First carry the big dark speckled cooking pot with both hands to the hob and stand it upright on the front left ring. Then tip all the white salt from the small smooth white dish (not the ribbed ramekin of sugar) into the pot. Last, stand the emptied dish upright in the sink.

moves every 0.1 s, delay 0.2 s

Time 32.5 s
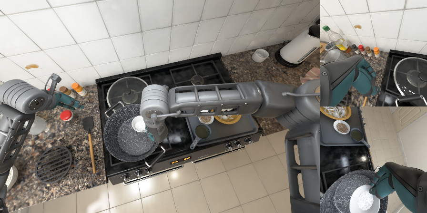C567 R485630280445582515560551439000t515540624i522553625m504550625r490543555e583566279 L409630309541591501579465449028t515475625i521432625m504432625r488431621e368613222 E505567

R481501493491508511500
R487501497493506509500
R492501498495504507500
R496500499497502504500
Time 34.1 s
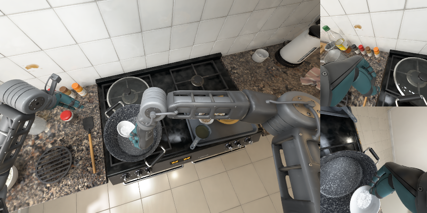C567 R471630274429569510536549420000t514539624i524551625m504550625r490543555e582578278 L409630309541591501579465449028t515475625i521432625m504432625r488431621e368613222 E505567

R500502500489502515500
R500503499489502515500
R500503499489502516500
R500501500489501516500
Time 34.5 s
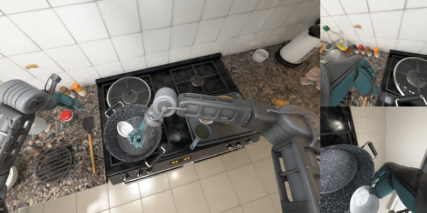C567 R470630273416554502525541412000t514539624i524551625m504550625r490543555e588589273 L409630309542591501578465449028t515475625i521432625m504432625r488431621e368613222 E505567

R500499500489500516500
R500497500489499516500
R500497500489500516500
R499495500489500516500
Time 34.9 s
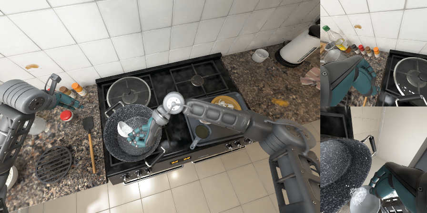C567 R470630273406533496515531406000t514539624i524551625m504550625r490543555e593600266 L409630309542591501579465449028t515475625i521432625m504432625r488431621e368613222 E505567

R499493499489500516500
R499491499490500516500
R500490499490500514500
R499489500491500513500
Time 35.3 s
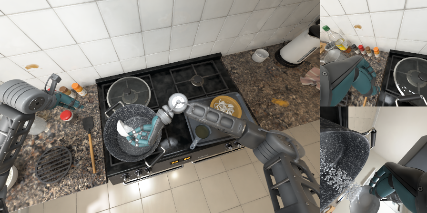C567 R469626273401510492509518402000t514539624i524551625m504550625r490543555e593610260 L409630309541591501579465449028t515475625i521432625m504432625r488431621e368613222 E505567

R499490500493500511500
R499492499494500509500
hold
hold
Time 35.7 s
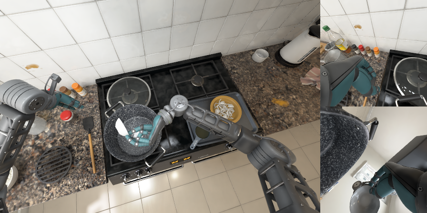C567 R469621273401491492507508401000t514539624i524551625m504550625r490543555e591617255 L409630309541591501579465449028t515475625i521432625m504432625r488431621e368613222 E505567

hold
R500500500
R501500500501500499500
R502500501503500497500
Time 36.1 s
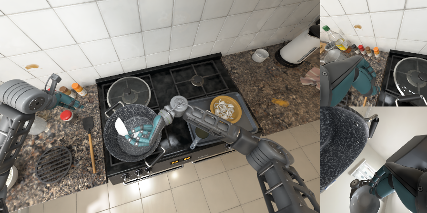C567 R469620273401488492507506400000t514539624i524551625m504550625r490543555e591618254 L409630309541591501579465449028t515475625i521432625m504432625r488431621e368613222 E505567

R504500502507499494500
R505499503510498491500
R508499504511497489500
R512499505512497487500t499522491i497489495
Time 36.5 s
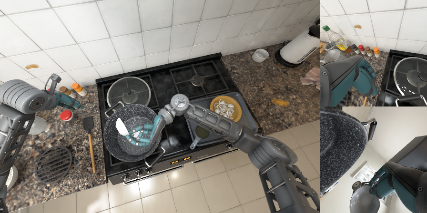C567 R470620273401495491508513401000t514539624i524551625m504550625r490543555e592616256 L409630309541591501579465449028t515475625i521432625m504432625r488431621e368613222 E505567

R518500505513497487500
R525504507513497487500
R531507509513497487500
R535509511513497487500
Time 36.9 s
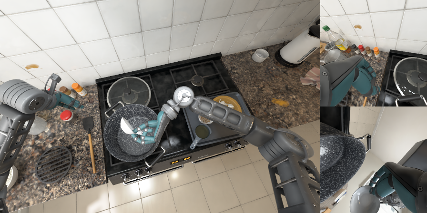C567 R476621275402515488516528405000t514539624i523551625m504550625r490543555e596607261 L409630309542591501578465449028t515475625i521432625m504432625r488431621e368613222 E505567

R540510511513497488500
R546510511512497488500e525477492
R550510511512497488500e526477489
R551509512512497488500e525478487
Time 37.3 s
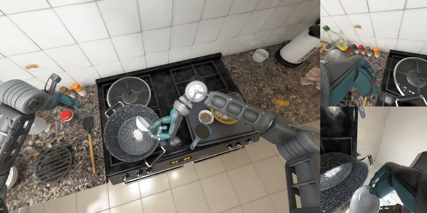C567 R492626279407534488526541413000t514539624i523551625m504550625r490543555e604597260 L409630309542591501578465449028t515475625i521432625m504432625r488431621e368613222 E505567

R550509510511497488500
R551507509511498488500
R552505508512498488500
R552502507512497489500
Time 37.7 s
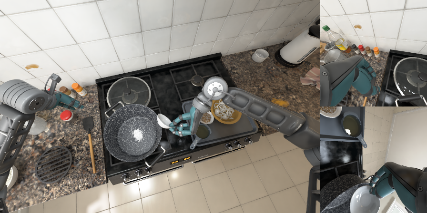C567 R514631284415551492537550422000t514539624i523551625m504550625r490543555e615589255 L409630309542591501578465449028t515475625i521432625m504432625r488431621e368613222 E505567

R551504505511497489500
R549512504511497489500
R549517503511498489500
R549514501511498489500
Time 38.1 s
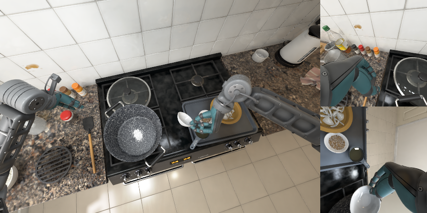C567 R536633287424565499548556432000t514539624i523551625m504550625r490543555e624582245 L409630309542591501578465449028t515475625i521432625m504432625r488431621e368613222 E505567

R551510500512497488500
R552509499512497488500
R552508498511498488500
R552508497511498488500
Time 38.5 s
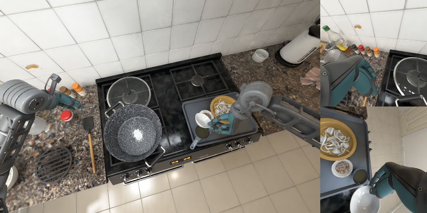C567 R557639288435576509560558444000t514539624i523551625m504550625r490543555e631578233 L409630309542591501578465449028t515475625i521432625m504432625r488431621e368613222 E505567

R552508497511498489500
R552509495511498489500
R548508495511498489500
R542507495510498490500
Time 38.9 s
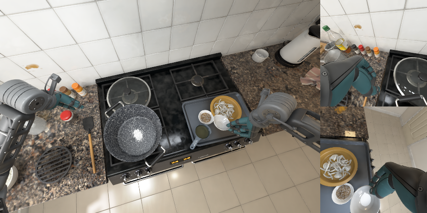C567 R580643287447583520570555455000t514539624i523551625m504550625r490543555e637574218 L409630309542591501578465449028t515475625i521432625m504432625r488431621e368613222 E505567

R534505497508498492500
R525504497505499494500
R516502498503499497500
hold
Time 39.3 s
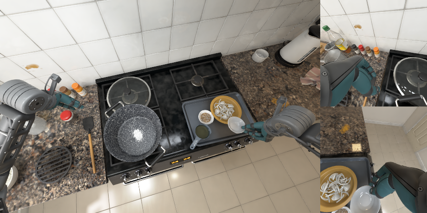C567 R597646286458586529578551465000t514539624i523551625m504551625r490543555e639570205 L409630309542591501578465449028t515475625i521432625m504432625r488431621e368613222 E505567

Rt500522490
hold
hold
B500499500
B501497500
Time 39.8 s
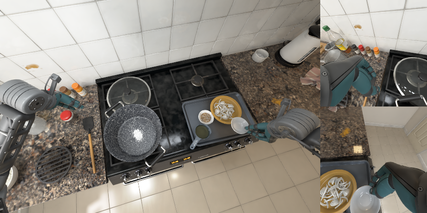C567 R600647286459586530579550466000t514539624i523551625m504551625r490543555e639569202 L409630309541591501579465449028t515475625i521432625m504432625r488431621e368613222 E505567

B503493501
B504489502
B505485502
B507482502
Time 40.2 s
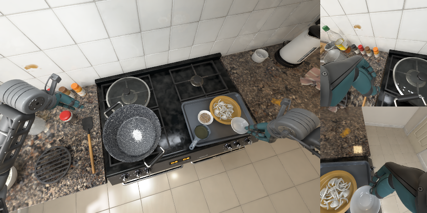C567 R599647286459586531579550466000t514539624i523551625m504551625r490543555e638569201 L409629309541591501579465449028t515475625i521432625m504432625r488431621e367613222 E505567

B509478503
B509474504
R501500500 B510471504
B512468504
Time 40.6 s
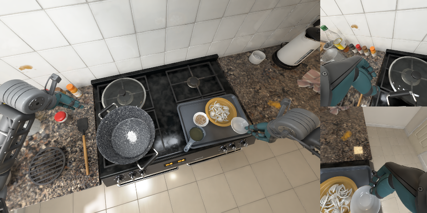C567 R599647286459586531579550466000t514539624i523551625m504551625r490543555e638569201 L409630309541591501579465449028t515475625i521432625m504432625r488431621e366613222 E505567

B513464505
B514460506
B515457506
B515454506
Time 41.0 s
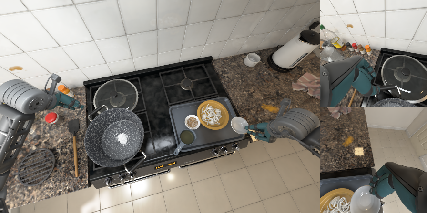C567 R599647286459586530579550466000t514539624i523551625m504551625r490543555e637569201 L409630309541591501578465449028t515475625i521432625m504432625r488431621e366613222 E505567

B516451506
B517448507
L500500501 B518445508
B519443508
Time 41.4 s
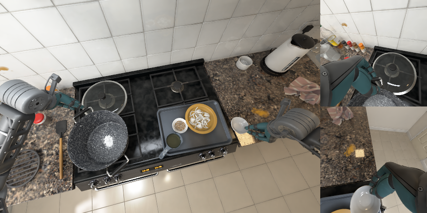C567 R600647286459586530579550466000t514539624i523551625m504551625r490543555e636569201 L409630309541591501579465449028t515475625i521432625m504432625r488431621e365613221 E505567

B519441508
B519438508
B519435509
B519433509
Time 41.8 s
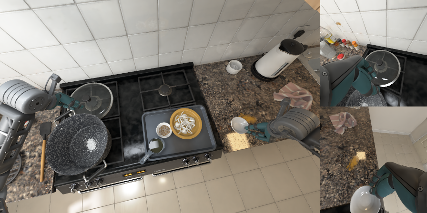C567 R600647286459586530579550466000t514539624i523551625m504551625r490543555e636569201 L409630309541591501579465449028t515475625i521432625m504432625r488431621e365613221 E505567

B520432509
B520430509
B519428509
B519427510
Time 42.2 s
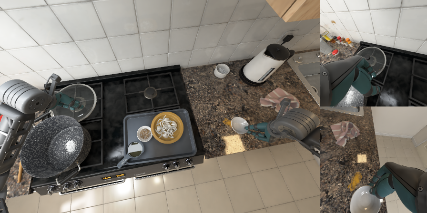C567 R600647286459586530579550466000t514539624i523551625m504551625r490543555e635569201 L409630309541591501579465449028t515475625i521432625m504432625r488431621e364613221 E505567

B520426510
B519424510
B518423510
B518423510
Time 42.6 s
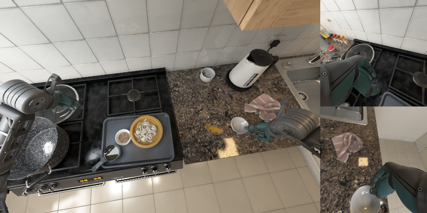C567 R599647286459586530579550466000t514539624i523551625m504551625r490543555e635569201 L409630309541591501579465449028t515475625i521432625m504432625r488431621e364613221 E505567

B518424510
B517423510
B516423510
B516423510
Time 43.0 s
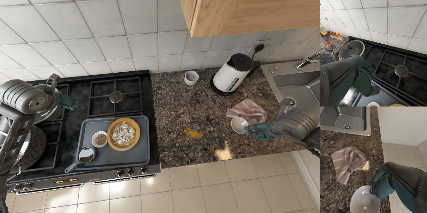C567 R600647286459586530579550466000t514539624i523551625m504551625r490543555e635569201 L409630309541591501579465449028t515475625i521432625m504432625r488431621e364613222 E505567

B515424510
B514425510
B513426510
B513427510
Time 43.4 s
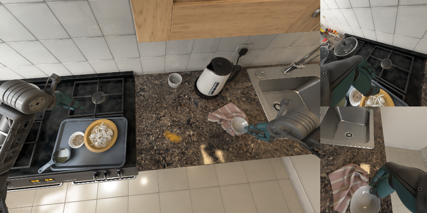C567 R600647286459586530579550466000t514539624i523551625m504551625r490543555e635569201 L409630309541591501579465449028t515475625i521432625m504432625r488431621e364613222 E505567

B512428509
B511429509
B510431509
B510433509
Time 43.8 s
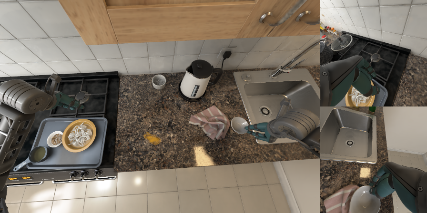C567 R600647286459586530579550466000t514539624i523551625m504551625r490543555e635569201 L409630309541591501579465449028t515475625i521432625m504432625r488431621e364613222 E505567

B509436508
B508438508
B507440508
B507443507
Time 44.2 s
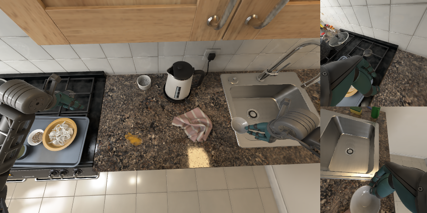C567 R600647286459586530579550466000t514539624i523551625m504551625r490543555e636569201 L409630309542591501579465449028t515475625i521432625m504432625r488431621e364613222 E505567

B507446507
B506449506
B505452506
B504455506
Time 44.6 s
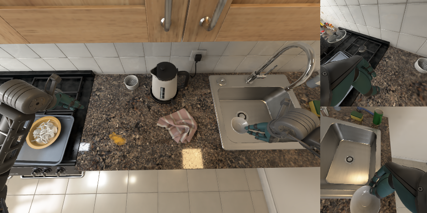C567 R600647286459586530579550466000t514539624i523551625m504551625r490543555e636569201 L409630309541591501579465449028t515475625i521432625m504432625r488431621e365613222 E505567

B504458506
Rt501523490 B503462505
B503466504
B503469504
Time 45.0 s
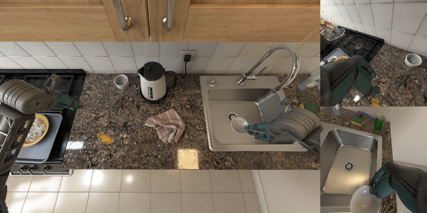C567 R600647286459586530579550466000t514539624i523551625m504551625r490543555e637569202 L409630309541591501579465449028t515475625i521432625m504432625r488431621e366613222 E505567

B502473504
B501477503
B502481502
B502484502
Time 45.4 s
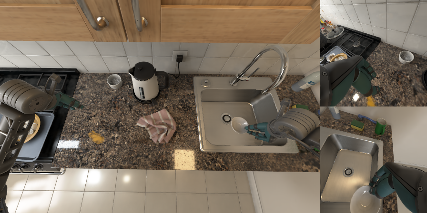C567 R600647286459586530579550466000t514539624i523551625m504551625r490543555e638569202 L410630309542591501578465449028t515475625i521432625m504432625r488431621e366613222 E505567

B500488502
B500493501
hold
hold
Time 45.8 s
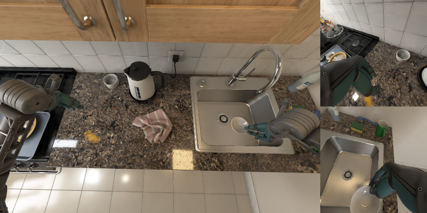C567 R600647286459586530579550466000t514539624i523551625m504551625r490543555e638569202 L409630309542591501578465449028t515475625i521432625m504432625r488431621e367613222 E505567

hold
hold
hold
hold
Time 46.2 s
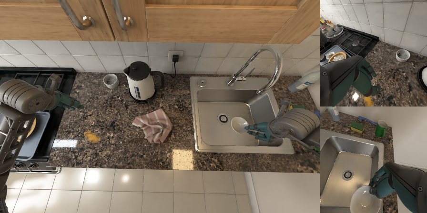C567 R600647286459586530579550466000t514539624i523551625m504551625r490543555e639569202 L409630309541591501579465449028t515475625i521432625m504432625r488431621e368613222 E505567

R499509505
R499520510
R498532515
R498539518
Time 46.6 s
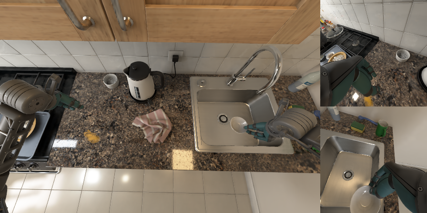C567 R599649287459586530579550466000t514539624i523551625m504551625r490543555e639569203 L409630309541591501579465449028t515475625i521432625m504432625r488431621e368613222 E505567

R498547519
R498551517
R499554513
R499555509
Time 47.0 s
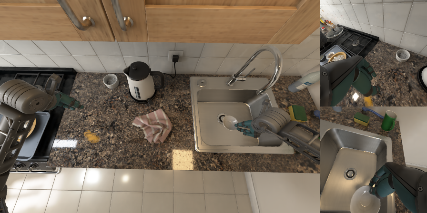C567 R599667294459586530579550466000t514539624i523551625m504551625r490543555e637576213 L409630309541591501579465449028t515475625i521432625m504432625r488431621e368613222 E505567

R500556505
R500556503e488523520
R501556502
R500554503
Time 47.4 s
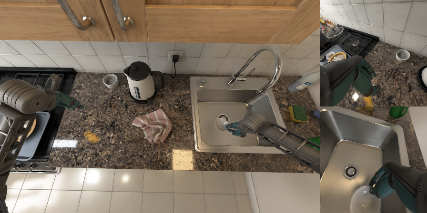C567 R598690298459586530579550466000t514539624i523551625m504551625r490543555e633587222 L409630309541591501579465449028t515475625i521432625m504432625r488431621e368613222 E505567

R500549501
R500542501
R501531501
R501522501
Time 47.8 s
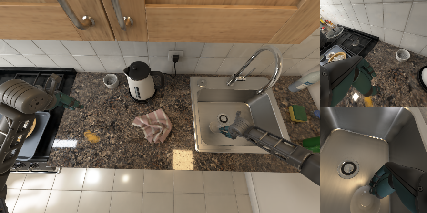C567 R598712299458586530579550466000t514539624i523551625m504551625r490543555e627597230 L409629309541591501579465449028t515475625i521432625m504432625r488431621e368613222 E505567

R501515501
R500510501
R500506500
R500504499
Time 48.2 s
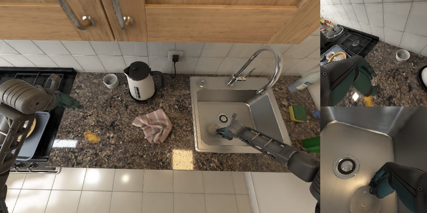C567 R598721299459586531579550466000t514539624i523551625m504551625r490543555e623603233 L409629309541591501579465449028t515475625i521432625m504432625r488431621e368613222 E505567

R500502500
hold
hold
Rt500518493i498492497m501491495
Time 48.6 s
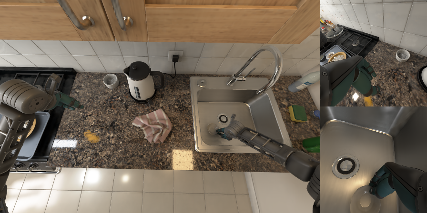C567 R598722299459586531579550466000t514539624i523551625m504551625r490543555e622605233 L409630309541591501579465449028t515475625i521432625m504432625r488431621e368613222 E505567

Rt500506498i499497499m501497499
Rt500499500i500501500m500501500
Rt500497500i500503500m499503500
Rt500495500i500505500m499505500
Rt501487500i500514500m500516500r500498505
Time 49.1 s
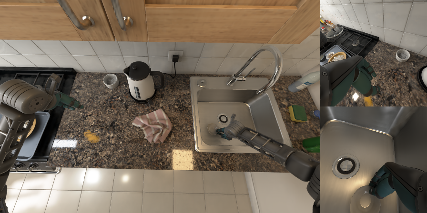C567 R598722299459586531579550466000t514538624i523552625m504552626r490543555e622605233 L409630309542591501579465449028t515475625i521432625m504432625r488431621e368613222 E505567

Rt501489500i501512500m501513500r500497506
Rt501494500m502509500r500497507
Rm502502500r500499506
Rm502501500
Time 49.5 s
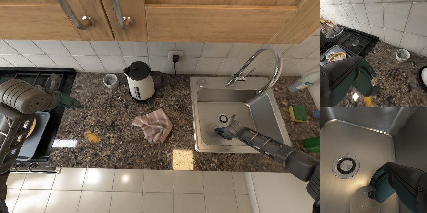C567 R598722299459586531579550466022t515527624i523564625m503565625r490541559e622605233 L409630309542591501579465449028t515475625i521432625m504432625r488431621e368613222 E505567

R500499500i500501501
R502495498r500500501
R504489497
R507480495
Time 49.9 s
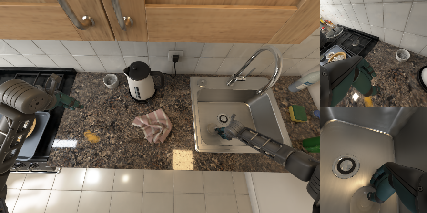C567 R598722299459586531579550466026t515526624i524567625m506567625r490540565e622605233 L409629309541591501579465449028t515475625i521432625m504432625r488431621e368613222 E505567

R508471494
R506459496
R503450498
R501445500500500500500
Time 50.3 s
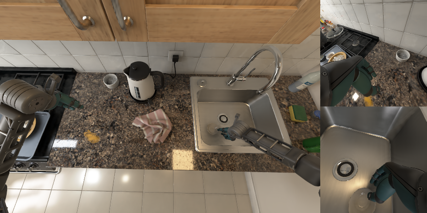C567 R601714297459586531579550466026t515526624i524567626m506568625r490540566e626599230 L409629309542591501578465449028t515475625i521432625m504432625r488431621e368613222 E505567

R501445499
R500445498500500500500
R500446495
R500448487
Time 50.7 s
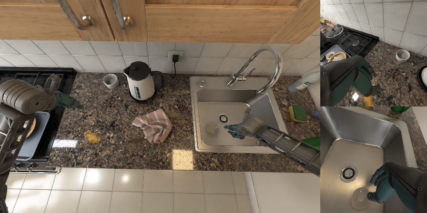C567 R602692297459586531580550466026t515526624i524567626m506568625r490540566e633588222 L409629309542591501578465449028t515475625i521432625m504432625r488431621e368613222 E505567

R499452480
R499461475
R499470475
R499479478
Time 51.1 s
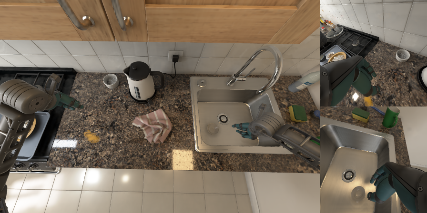C567 R602670291460586531580550466026t515526624i524567626m506568625r490540566e637578212 L409630309542591501578465449028t515475625i521432625m504432625r488431621e368613222 E505567

R499486484
R500493491
R500497497
hold
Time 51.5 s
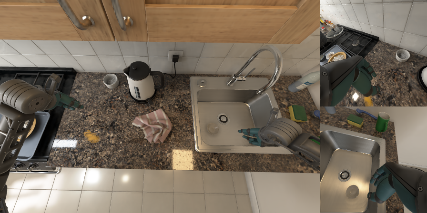C567 R601660282459586531580550466026t515526624i524567626m506568625r490540566e639571202 L409630309542591501578465449028t515475625i521432625m504432625r488431621e368613222 E505567

hold
hold
hold
hold
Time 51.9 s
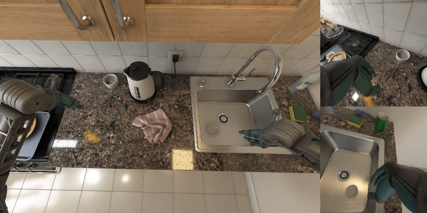C567 R601660282459586531579550466026t515526624i524567626m506568625r490540566e639570202 L409629309541591501579465449028t515475625i521432625m504432625r488431621e368613222 E505567

hold
hold
hold
hold
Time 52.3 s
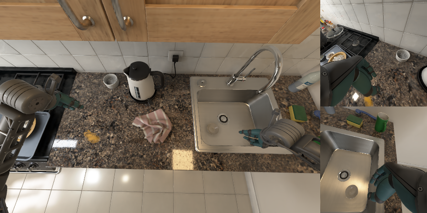C567 R601660282459586531579550466026t515526624i524567626m506568625r490540566e639570202 L409629309541591501579465449028t515475625i521432625m504432625r488431621e368613222 E505567

hold
hold
hold
hold
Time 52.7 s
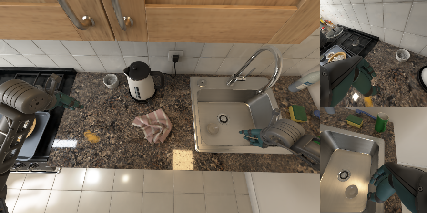C567 R601660282459586531579550466026t515526624i524567626m506568625r490540566e639570202 L409629309541591501579465449028t515475625i521432625m504432625r488431621e368613222 E505567

done
